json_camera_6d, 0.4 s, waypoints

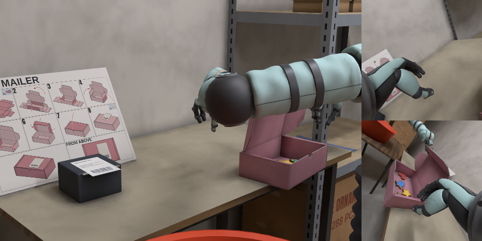R 426 0 1419, -25 96 10, -92 -20 -33, 20, tips 12 23 105, 18 56 105, 3 56 105. L 74 7 1298, 11 78 62, 53 48 -70, 40, tips 13 -13 105, 18 -66 105, 4 -66 105. Base. Camera 471, 1 -97 -25
{"right": {"position": [0.426, 0.000, 1.419], "rotation": [0.294, 0.173, -0.940, -0.923, -0.204, -0.327], "gripper": 0.020, "thumb": [0.012, 0.023, 0.105], "index": [0.018, 0.056, 0.105], "middle": [0.003, 0.056, 0.105]}, "left": {"position": [0.074, 0.007, 1.298], "rotation": [0.840, -0.406, 0.361, 0.532, 0.476, -0.701], "gripper": 0.040, "thumb": [0.013, -0.013, 0.105], "index": [0.018, -0.066, 0.105], "middle": [0.004, -0.066, 0.105]}, "base": [0.000, 0.000, 0.000]}

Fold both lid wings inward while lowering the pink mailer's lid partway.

{"right": {"position": [0.413, 0.022, 1.404], "rotation": [0.541, 0.274, -0.795, -0.812, -0.073, -0.579], "gripper": 0.029, "thumb": [0.012, 0.020, 0.105], "index": [0.018, 0.060, 0.105], "middle": [0.003, 0.060, 0.105]}, "left": {"position": [0.072, 0.008, 1.297], "rotation": [0.843, -0.394, 0.366, 0.528, 0.477, -0.702], "gripper": 0.047, "thumb": [0.013, -0.010, 0.104], "index": [0.018, -0.069, 0.105], "middle": [0.004, -0.069, 0.105]}, "base": [0.000, 0.000, 0.000]}
